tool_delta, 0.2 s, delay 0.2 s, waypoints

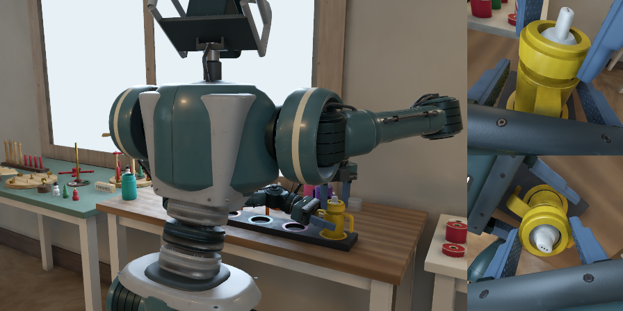R 292 367 1128, 0 100 0, 95 0 32, 58. L 298 419 1123, 84 21 -51, -52 1 -85, 82. Base. Camera 483, 0 19 98, 100 0 0

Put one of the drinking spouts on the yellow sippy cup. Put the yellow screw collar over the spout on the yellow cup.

R500500502500500500492 L500500500501499500468 B500500500
